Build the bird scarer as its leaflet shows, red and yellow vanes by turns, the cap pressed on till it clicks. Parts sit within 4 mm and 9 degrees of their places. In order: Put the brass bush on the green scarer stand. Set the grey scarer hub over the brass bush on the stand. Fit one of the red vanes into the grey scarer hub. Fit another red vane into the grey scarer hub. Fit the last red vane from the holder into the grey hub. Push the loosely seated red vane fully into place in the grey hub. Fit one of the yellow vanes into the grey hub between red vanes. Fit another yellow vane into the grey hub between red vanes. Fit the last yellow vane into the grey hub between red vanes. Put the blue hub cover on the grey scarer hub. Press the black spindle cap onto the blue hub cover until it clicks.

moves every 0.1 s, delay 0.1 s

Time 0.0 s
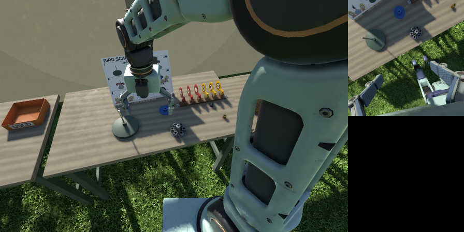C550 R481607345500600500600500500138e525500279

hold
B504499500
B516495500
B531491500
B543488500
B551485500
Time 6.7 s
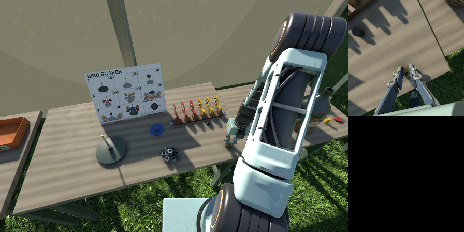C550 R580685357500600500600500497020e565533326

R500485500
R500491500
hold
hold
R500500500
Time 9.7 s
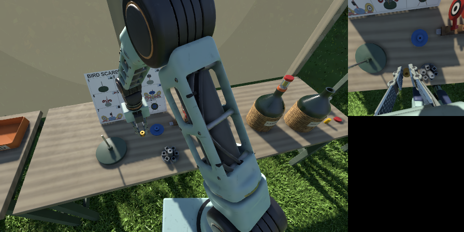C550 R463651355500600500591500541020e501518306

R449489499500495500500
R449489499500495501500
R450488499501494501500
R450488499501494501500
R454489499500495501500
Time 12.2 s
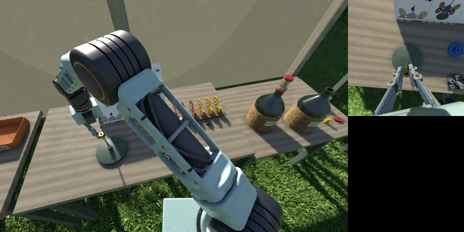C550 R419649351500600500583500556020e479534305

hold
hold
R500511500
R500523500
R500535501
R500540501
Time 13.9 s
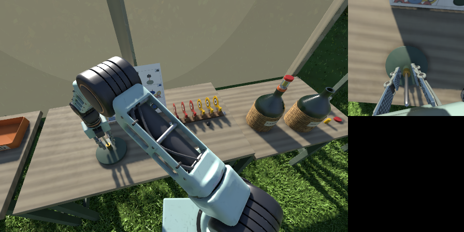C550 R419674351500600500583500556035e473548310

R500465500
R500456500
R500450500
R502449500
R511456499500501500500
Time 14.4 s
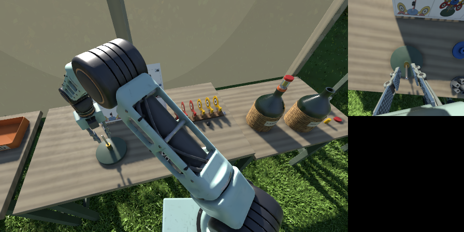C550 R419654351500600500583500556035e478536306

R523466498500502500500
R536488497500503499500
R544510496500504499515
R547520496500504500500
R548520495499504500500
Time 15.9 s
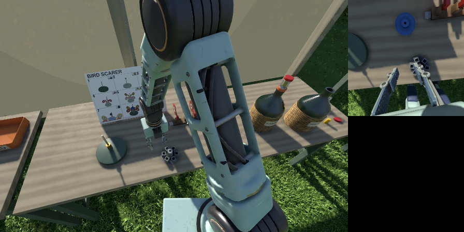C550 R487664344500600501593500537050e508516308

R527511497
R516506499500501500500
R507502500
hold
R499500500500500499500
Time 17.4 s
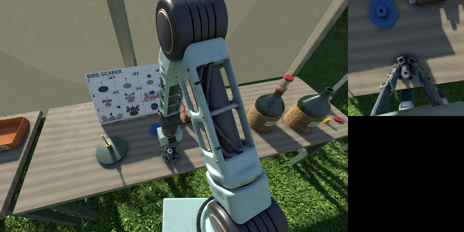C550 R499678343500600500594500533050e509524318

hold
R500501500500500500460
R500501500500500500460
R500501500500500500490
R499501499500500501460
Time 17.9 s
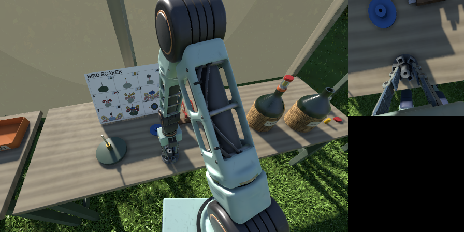C550 R499679343501600500594499533039e509524319

hold
R500501500
hold
hold
hold
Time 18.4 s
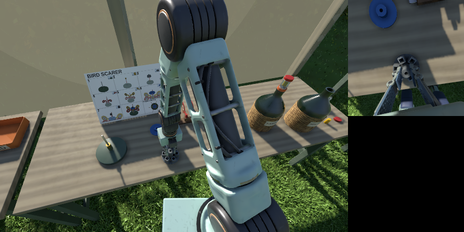C550 R499679343500600500594500533024e510524319

hold
R500499500
R500493500
R500485500
R500482500
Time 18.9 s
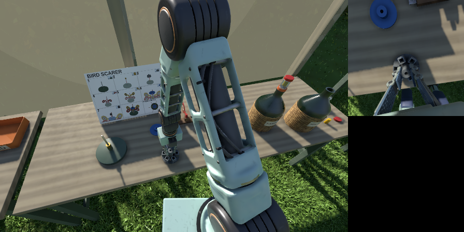C550 R499677343500600500594500533023e510523318

R500484500
R500491500
R500497500
hold
hold
R492495502500498500500
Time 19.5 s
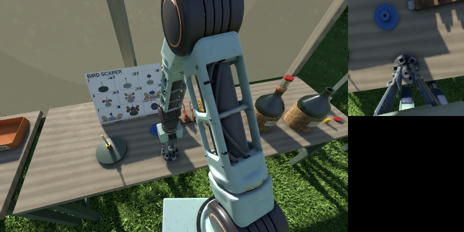C550 R499671343500600500594500533023e512519314

R481490504500495500500
R470484506500492499500
R462480507500490499500
R457477508500489500500
R455476508500489501500
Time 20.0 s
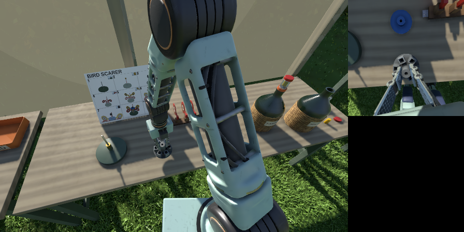C550 R487665345501600500590499543023e508517309

R456477508500489501500
R455477509500489500500
R454476509500488500500
R455477508500488501500
R455476509500489501500
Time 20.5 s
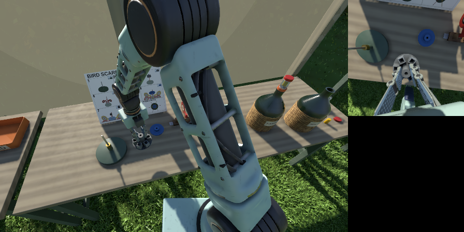C550 R462652350501600500579499562023e502517305

R456476508500489501500
R459479508500489500500
R465481507500491500500
R475487505500494501500
R485492503500496501500
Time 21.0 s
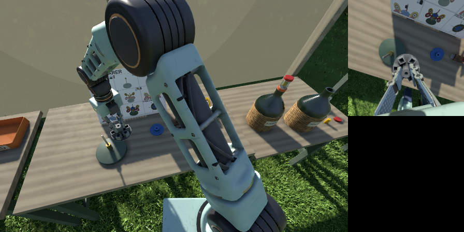C550 R440640354501600499565500576023e495522306

R494497501
hold
hold
hold
R493500498
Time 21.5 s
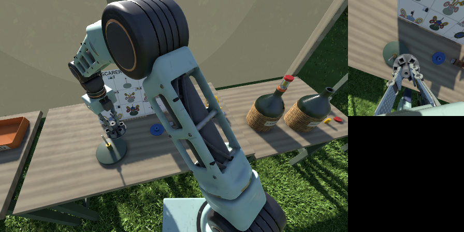C550 R436638355500600499562500578023e493523307

R485500495
R476501492
R473502491
R473502491
R478501493
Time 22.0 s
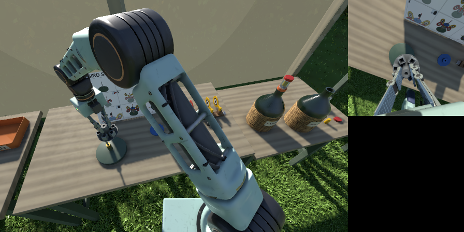C550 R425638352501600499562500578023e488527306

R486500496500500501500
R493501498
R498503499
R499505500
R500506500
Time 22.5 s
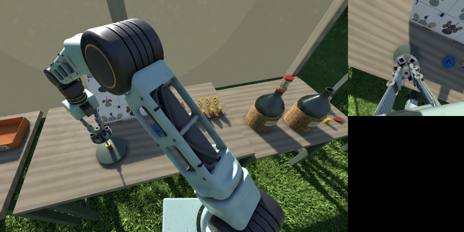C550 R419639350500600499562500578023e484530306

R501506500
R501506500
R500505500
R500503500
R500501500
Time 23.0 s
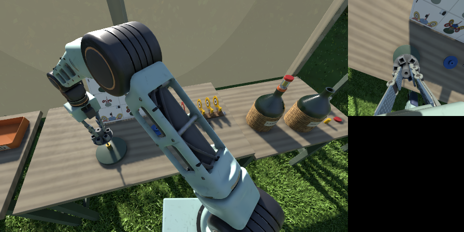C550 R419643350500600499562500578023e484531307

hold
hold
R500508500
R500519500
R500529500e490513503
R500533501
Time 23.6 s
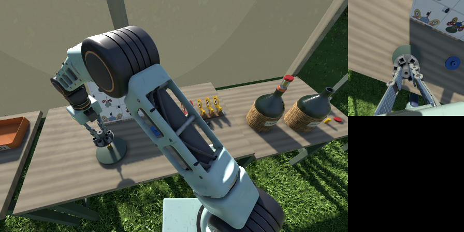C550 R419648350500600499562500578023e483533308

R500529501
R500523501
R499516501
R499510501500500500516
R500505501
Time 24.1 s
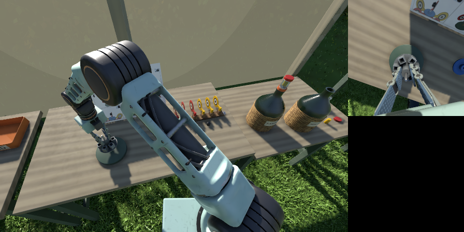C550 R419661350500600500562500578023e478540310

hold
hold
R499504500500500500497
hold
hold
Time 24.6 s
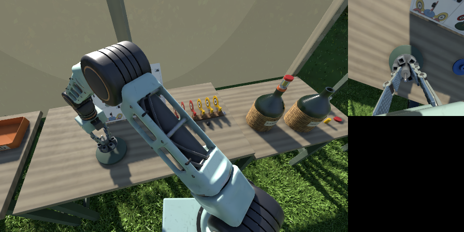C550 R419661350500600500562500578035e478540310

hold
hold
R499493500
R499480500
R500464499500500500503
R504454500500500500503
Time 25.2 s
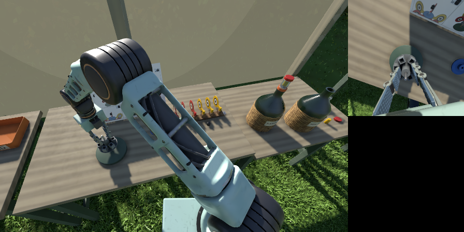C550 R420658350500600500562500578037e479538309

R517460505500503500500
R533476510499506499490
R544493515499508499500
R548507517500509500500
R548513520500510500500
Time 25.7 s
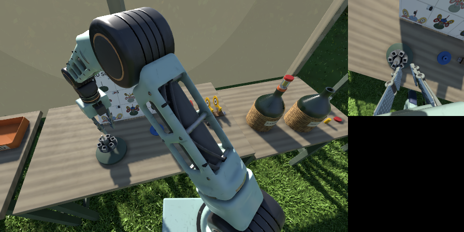C550 R432641354500600500568500573030e490526306

R547512524500510500500
R546512527500509499500
R546512528500509499500
R545513529500510500500
R545513530500510500500
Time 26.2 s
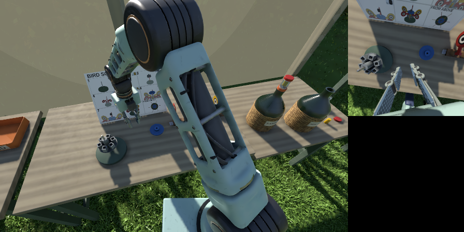C550 R458648367500600500580500560030e500524313

R543512531500510500500
R543512531500510499500
R543512530500509499500
R543513531501509500500
R543512532501510500500
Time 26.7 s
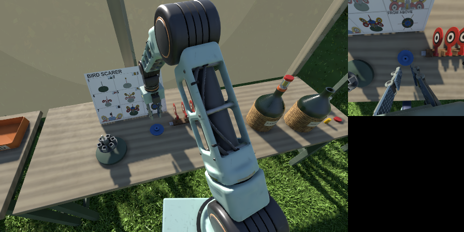C550 R482655384500600499590500544030e509528323

R542512532501510500500
R538511529500509500500
R535510526500508500500
R525507519501505500500
R516504512501503500500
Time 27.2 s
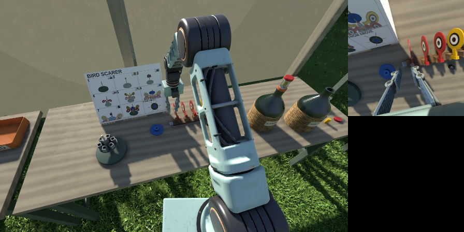C550 R504661400500600499596500527030e518537333

R506502505
hold
hold
R500499500
hold
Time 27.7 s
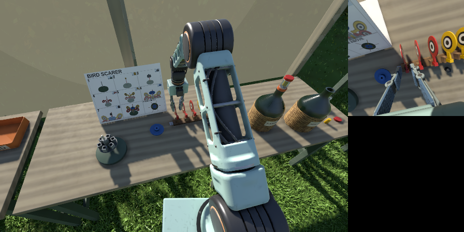C550 R508663403500600500597500525030e520539334

hold
R500508500
R500517499
R499523499
R499523499
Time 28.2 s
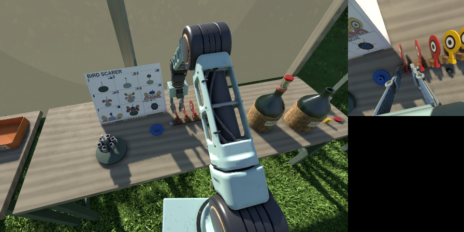C550 R508667403500600500597500525030e520541335

R500518499
R500513499
R500506500500501500500
R500502500
hold
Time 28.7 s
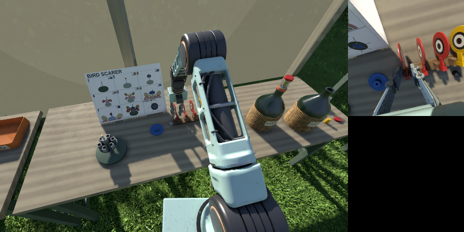C550 R508675402500600500597500524030e519545338

R500500500500500500470
hold
hold
hold
hold
hold
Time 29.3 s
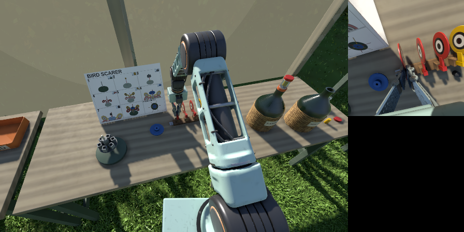C550 R508675402500600500597500524005e519546338

hold
hold
R500498500
R500489500
R500479500
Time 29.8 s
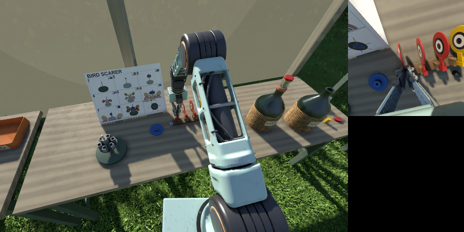C550 R508674402500600500597500524005e519545338

R500475499
R500477499
R500486500
hold
hold
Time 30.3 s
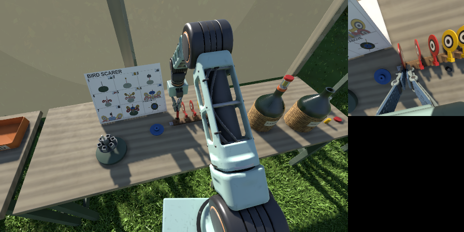C550 R508663402500600500597500524005e520539335

R500500500
R499499499
R491498498501498500500
R480496495501495500500
R467493492500493500500
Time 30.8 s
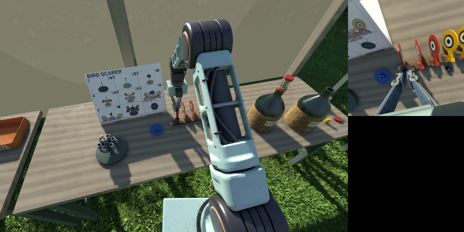C550 R506663402500600500597500525005e519539334

R458491490500491500500
R453491488500490500500
R451490487500489501500
R451490488501489501500
R451490487501490501500
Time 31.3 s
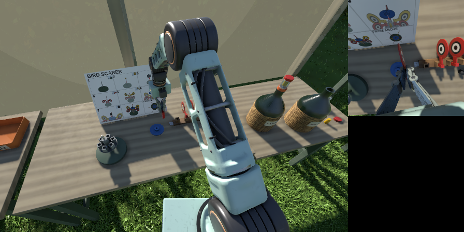C550 R484659397500600500591500542005e510537330

R452490486500490501500
R452490486500489501500
R452491485501489501500
R452490484501489501500
R453490483501489501500
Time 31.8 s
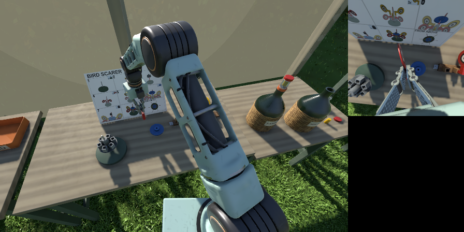C550 R457653389498600501581501559005e499537325

R454491481500490501500
R454491480500490501500
R455490478501489501500
R456489474501489501500
R459490471501490501500
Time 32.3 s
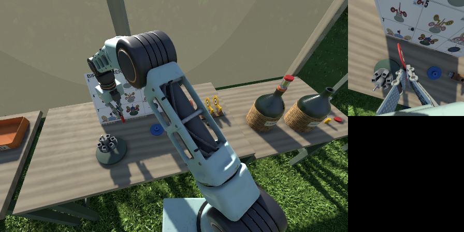C550 R431648378496600502567501575005e489539320

R463491467501490501500
R467493464501490501500
R471501467500491501500
R477511474500493500500
R487517485
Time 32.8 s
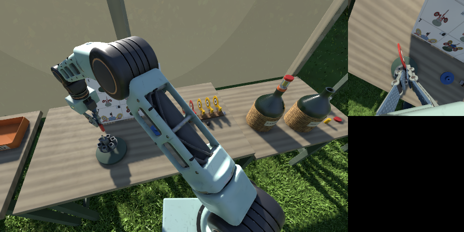C550 R411644361495600503551500586005e480539312

R495516493
R500509499500500501500
hold
hold
hold
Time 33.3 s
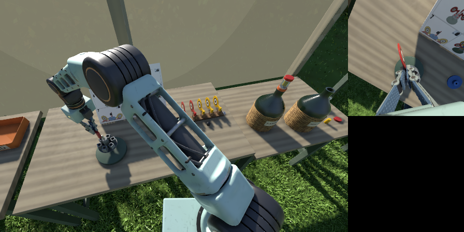C550 R408651356495600503549500587005e478542311

R500503500
R500505499
R500507499
R501506500
R501507500
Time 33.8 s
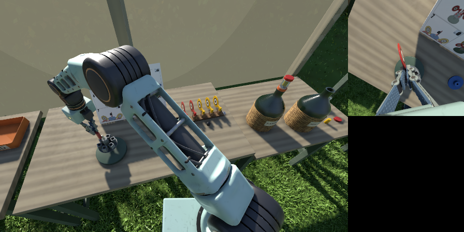C550 R408652356494600503549500587005e477542311

R500507500
R500505500
hold
hold
hold
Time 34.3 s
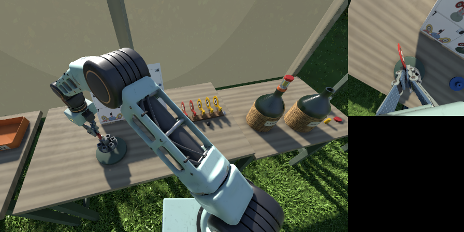C550 R408655356495600503549500587005e477544312

hold
R500505500
R500510500
R500511500
R500508500500500499512
R500504500
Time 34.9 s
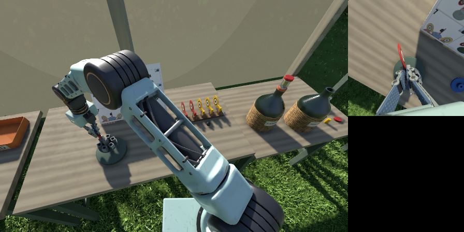C550 R408658356495600503549500587005e476545312

hold
hold
hold
hold
R500489500
R502478502
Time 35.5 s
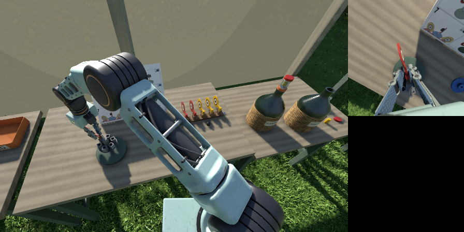C550 R408659356495600503549500587018e476546312

R512473509500502500500e510483497
R525477517499505500500e515482501
R536488525499508500500
R541500529499510500508
R544506529499510499500
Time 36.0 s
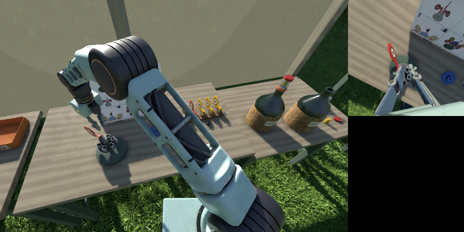C550 R418648363495600503555500584018e482538312

R545507528499510499500
R547507526499510500500
R548506524499510500500
R548506522500510499500
R548507520500510499500
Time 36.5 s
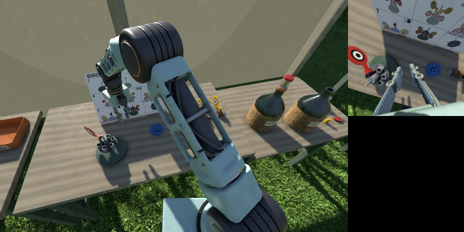C550 R443652378496600502570502572026e494535319

R548507519499510499500
R549506519499510499500
R549506519500510499500
R549507518500510499500
R550507518499510499500
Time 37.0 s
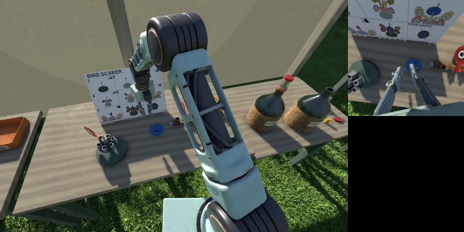C550 R470655388498600501582501557026e505533325

R550507517499510499500
R550506517500510499500
R550506517500510499500
R550506517500510499500
R549507517500510499500
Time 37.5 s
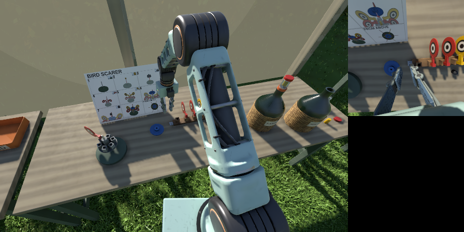C550 R498659398499600501592501540026e517534330

R545509516499509500500
R540512515500508500500
R527515510500506499500
R512514504
R504509501
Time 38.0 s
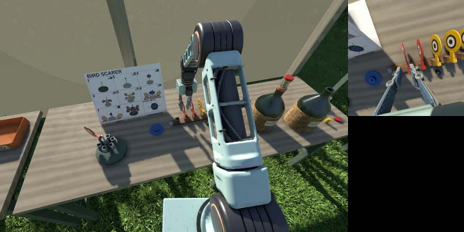C550 R520665405500600500597501525026e526540336

hold
hold
hold
hold
hold
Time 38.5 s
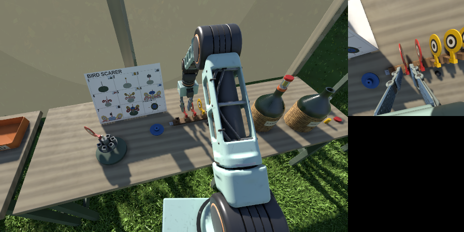C550 R521667406500600500597500525026e526542337

R499509500
R499517500
R499519500
R500513500
R500507499
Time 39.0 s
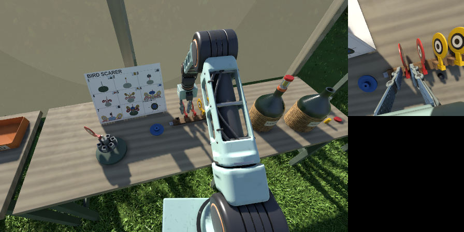C550 R521673406500600500597500525026e526545339

R500502500
hold
R500500500500500500474
hold
hold
hold
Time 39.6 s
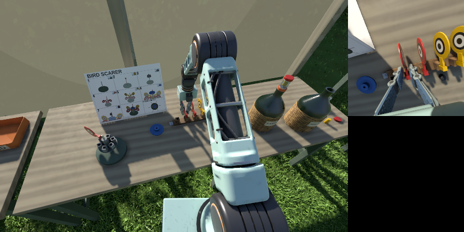C550 R521675406500600500597500525014e526546340

hold
hold
hold
hold
R500498500
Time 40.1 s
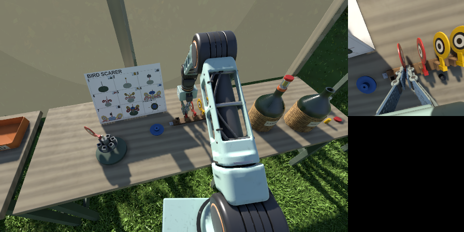C550 R521675406500600500597500525005e526546340

R500489500
R500480500
R500475500
R500477500
R501486500
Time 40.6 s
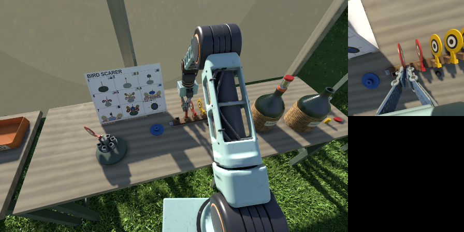C550 R521666406500600500597500525005e526542337

R501495500
R500500500
hold
hold
hold
R492496496500504501500
